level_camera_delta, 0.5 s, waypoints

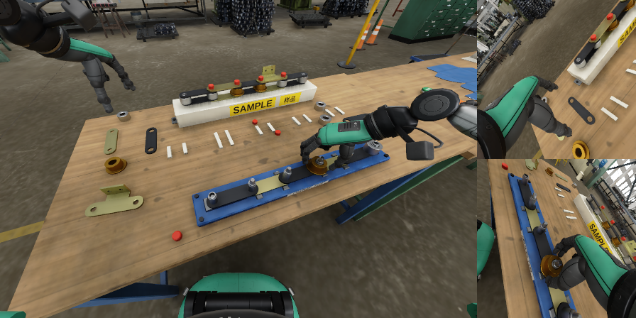R 221 341 270, -1 100 0, -91 -1 42, 53, tips 15 13 124, 24 81 125, 6 81 125, -10 40 66, -21 39 60. L -305 209 385, -1 100 1, -2 1 -100, 93, tips 15 7 124, 23 -99 126, 6 -102 125, -10 -40 66, -21 -39 60. Base. Head 0 40. Camera 390, 0 77 64, 100 0 0

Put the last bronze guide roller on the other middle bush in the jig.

R519433523500527500501t500500500i500500500m500501500r500500500l500500500 L463554448501526500462t500479501i501515499m500520500l500500500 B500500500
